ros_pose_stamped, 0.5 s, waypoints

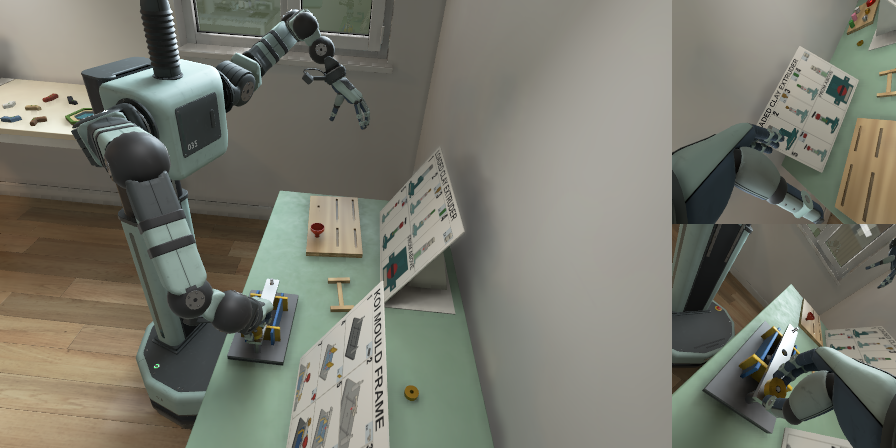R 467 -282 85, 0 1 -100, -19 98 1, 21, tips 14 23 104, 20 56 105, 5 58 106, -9 35 48. L 400 298 330, 0 0 -100, -100 0 0, 81, tips 13 10 103, 18 -89 104, 3 -89 105, -11 -90 102. Base. Camera 826 -723 792, -32 73 -60, 90 43 6
right_pose: {position: {x: 0.4668, y: -0.2824, z: 0.0850}, orientation: {x: 0.096, y: -0.995, z: -0.006, w: 0.001}}
right_gripper: {position: 0.0215}
right_thumb: {thumb_x: 0.0140, thumb_y: 0.0228, thumb_z: 0.1040}
right_index: {index_x: 0.0202, index_y: 0.0562, index_z: 0.1053}
right_middle: {middle_x: 0.0053, middle_y: 0.0576, middle_z: 0.1055}
right_ring: {ring_x: -0.0089, ring_y: 0.0352, ring_z: 0.0477}
left_pose: {position: {x: 0.3998, y: 0.2983, z: 0.3301}, orientation: {x: 0.707, y: -0.707, z: -0.001, w: 0.000}}
left_gripper: {position: 0.0806}
left_thumb: {thumb_x: 0.0126, thumb_y: 0.0103, thumb_z: 0.1033}
left_index: {index_x: 0.0177, index_y: -0.0890, index_z: 0.1043}
left_middle: {middle_x: 0.0033, middle_y: -0.0895, middle_z: 0.1053}
left_ring: {ring_x: -0.0106, ring_y: -0.0901, ring_z: 0.1021}
base: {forward: 0.0000, left: 0.0000, turn_left: 0.000}

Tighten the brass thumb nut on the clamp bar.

right_pose: {position: {x: 0.4700, y: -0.2839, z: 0.0866}, orientation: {x: -0.429, y: -0.903, z: -0.003, w: -0.003}}
right_gripper: {position: 0.0068}
right_thumb: {thumb_x: 0.0135, thumb_y: 0.0332, thumb_z: 0.1015}
right_index: {index_x: 0.0189, index_y: 0.0488, index_z: 0.1033}
right_middle: {middle_x: 0.0051, middle_y: 0.0489, middle_z: 0.1024}
right_ring: {ring_x: -0.0089, ring_y: 0.0361, ring_z: 0.0470}
left_pose: {position: {x: 0.4003, y: 0.2982, z: 0.3300}, orientation: {x: 0.707, y: -0.707, z: -0.001, w: 0.000}}
base: {forward: 0.0001, left: -0.0001, turn_left: 0.000}
